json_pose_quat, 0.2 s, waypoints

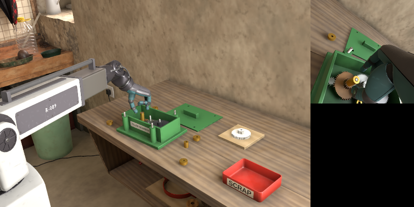R 752 106 98, 1 0 -100, 90 -44 0, 19, tips 15 21 122, 15 74 123, 6 36 87, -9 31 78, -18 32 70. Base. Camera -257 -791 743, 70 57 -42, 60 -79 -7
{"arm": {"position": [0.752, 0.106, 0.098], "rotation": [0.000, -0.850, -0.527, -0.004], "gripper": 0.019, "thumb": [0.015, 0.021, 0.122], "index": [0.015, 0.074, 0.123], "middle": [0.006, 0.036, 0.087], "ring": [-0.009, 0.031, 0.078], "little": [-0.018, 0.032, 0.070]}, "base": [0.000, 0.000, 0.000]}

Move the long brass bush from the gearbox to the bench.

{"arm": {"rotation": [-0.001, -0.850, -0.527, -0.003], "middle": [0.006, 0.036, 0.086], "ring": [-0.008, 0.031, 0.077], "little": [-0.018, 0.033, 0.070]}}
